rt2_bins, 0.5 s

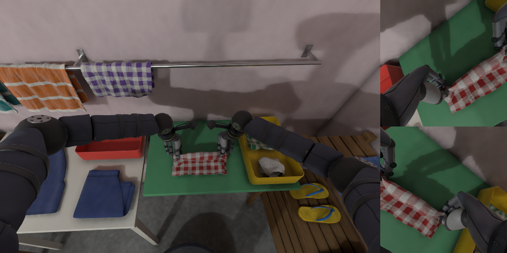R 524 -138 867, -46 8 -88, 89 10 -45, 0, tips 16 40 123, 22 52 126, 4 49 125, -12 49 121, -27 49 110. L 516 51 868, -45 -13 -88, -89 2 45, 0, tips 15 -40 123, 22 -53 125, 4 -50 125, -13 -45 121, -27 -48 109. Base. Head 0 50. Camera 127 0 1528, 64 0 -77, 0 -100 0

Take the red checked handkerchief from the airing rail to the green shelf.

0 155 130 112 128 145 130 255 128 128 128 128 128 128 128 128 128 128 128 128 128 128 128 155 129 113 127 145 126 255 128 128 128 128 128 128 128 128 128 128 128 128 128 128 128 128 128 128 128 128
